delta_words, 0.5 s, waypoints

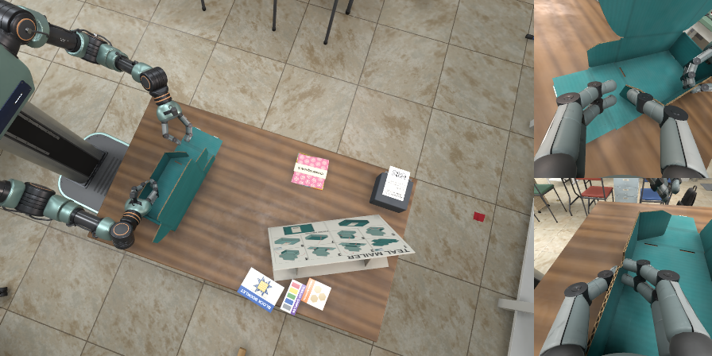R -442 1274 298, 15 50 85, 99 -3 -15, 0, tips 0 -9 144, 12 7 145, -12 3 144. L -323 1237 457, 32 59 -74, -82 -22 -53, 14, tips 0 14 143, 12 -17 145, -12 -16 145. Base. Camera 1327, 0 97 24, 100 1 0

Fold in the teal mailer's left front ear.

R left 1 down 10 away 1 tipnear 1 tipleft 1t500530481i500479488m500479489 L left 20 up 33 away 76 tipaway 6 cw 11 tipright 11 open 2t500503503i500501502m500500502 B500500500
